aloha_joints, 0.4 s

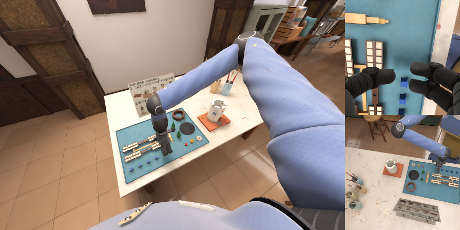R joints 97 13 -115 127 -68 -8 -4, 490 35 94, 0 -1 -100, -91 -41 0, 21, tips 0 -23 159, 15 21 160, -15 21 160. Torso joints 728. Base. Head -3 47. Camera 136 -7 783, 68 -3 -74, -5 -100 0
[1.692, 0.223, -2.009, 2.212, -1.179, -0.143, -0.064, 0.14, 0.000, -0.023, 0.159, 0.015, 0.021, 0.160, -0.015, 0.021, 0.160, 0.728, 0.000, 0.000, 0.000, -0.048, 0.821]

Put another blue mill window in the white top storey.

[1.618, 0.112, -2.020, 2.171, -1.179, -0.206, 0.009, 0.14, 0.000, -0.022, 0.159, 0.015, 0.021, 0.160, -0.015, 0.021, 0.160, 0.729, 0.000, 0.000, 0.000, -0.045, 0.821]
